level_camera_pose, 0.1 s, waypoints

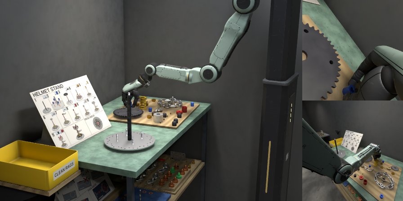R -125 727 2471, -2 98 18, -99 -5 16, 6, tips 19 38 149, 21 73 150, 8 52 90, -13 48 80. Camera 763, 0 27 96, 100 0 0
R469682868498598518401495516006t500500500i500500500m500500500r500500500

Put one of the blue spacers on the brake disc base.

R469678867498598518402495517000t501511497i502487496m500499496r500500496
